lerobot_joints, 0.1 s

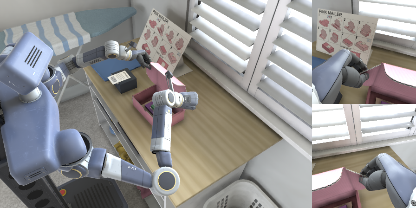R joints 35 76 -68 95 41 -71 95, 628 -89 956, 33 54 -77, 88 -48 4, 0, tips 15 41 124, 21 52 125, 1 52 125, -13 49 122, -27 49 110. L joints 53 71 -65 102 42 -74 89, 605 214 953, 41 -49 -77, -79 -61 -3, 0, tips 15 -40 123, 21 -51 124, 4 -52 125, -12 -52 122, -28 -50 109. Torso joints 444. Base. Camera 86 -719 1773, 35 60 -72, 86 -52 -1
{"right_j1.pos": 35.3, "right_j2.pos": 76.0, "right_j3.pos": -68.4, "right_j4.pos": 94.7, "right_j5.pos": 40.7, "right_j6.pos": -71.4, "right_j7.pos": 94.8, "right_grip.pos": 0, "right_thumb_x.pos": 15.3, "right_thumb_y.pos": 40.8, "right_thumb_z.pos": 123.6, "right_index_x.pos": 20.7, "right_index_y.pos": 52.0, "right_index_z.pos": 125.4, "right_middle_x.pos": 1.2, "right_middle_y.pos": 52.4, "right_middle_z.pos": 125.1, "right_ring_x.pos": -12.7, "right_ring_y.pos": 49.4, "right_ring_z.pos": 121.8, "right_little_x.pos": -27.2, "right_little_y.pos": 49.2, "right_little_z.pos": 109.6, "left_j1.pos": 52.9, "left_j2.pos": 71.2, "left_j3.pos": -65.5, "left_j4.pos": 102.3, "left_j5.pos": 42.2, "left_j6.pos": -73.7, "left_j7.pos": 89.4, "left_grip.pos": 0, "left_thumb_x.pos": 15.4, "left_thumb_y.pos": -40.0, "left_thumb_z.pos": 122.9, "left_index_x.pos": 21.0, "left_index_y.pos": -51.5, "left_index_z.pos": 124.2, "left_middle_x.pos": 3.6, "left_middle_y.pos": -51.6, "left_middle_z.pos": 124.6, "left_ring_x.pos": -12.4, "left_ring_y.pos": -51.6, "left_ring_z.pos": 121.5, "left_little_x.pos": -27.6, "left_little_y.pos": -50.1, "left_little_z.pos": 109.0, "t1.pos": 444.2, "forward.pos": 0.0, "left.pos": 0.0, "turn_left.pos": 0.0}

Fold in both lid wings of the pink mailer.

{"right_j1.pos": 31.0, "right_j2.pos": 76.4, "right_j3.pos": -69.3, "right_j4.pos": 97.6, "right_j5.pos": 33.7, "right_j6.pos": -81.9, "right_j7.pos": 107.8, "right_grip.pos": 0, "right_thumb_x.pos": 20.3, "right_thumb_y.pos": 80.2, "right_thumb_z.pos": 99.0, "right_index_x.pos": 18.3, "right_index_y.pos": 27.4, "right_index_z.pos": 112.4, "right_middle_x.pos": 4.7, "right_middle_y.pos": 39.8, "right_middle_z.pos": 117.9, "right_ring_x.pos": -11.5, "right_ring_y.pos": 44.3, "right_ring_z.pos": 119.6, "right_little_x.pos": -27.2, "right_little_y.pos": 49.9, "right_little_z.pos": 109.6, "left_j1.pos": 48.9, "left_j2.pos": 71.7, "left_j3.pos": -67.0, "left_j4.pos": 105.9, "left_j5.pos": 34.1, "left_j6.pos": -83.1, "left_j7.pos": 102.8, "left_grip.pos": 0, "left_thumb_x.pos": 21.4, "left_thumb_y.pos": -77.1, "left_thumb_z.pos": 100.4, "left_index_x.pos": 18.9, "left_index_y.pos": -29.8, "left_index_z.pos": 112.3, "left_middle_x.pos": 5.3, "left_middle_y.pos": -40.2, "left_middle_z.pos": 118.4, "left_ring_x.pos": -11.5, "left_ring_y.pos": -45.7, "left_ring_z.pos": 119.1, "left_little_x.pos": -27.7, "left_little_y.pos": -50.9, "left_little_z.pos": 109.0, "t1.pos": 443.5, "forward.pos": -0.1, "left.pos": -0.1, "turn_left.pos": 0.0}
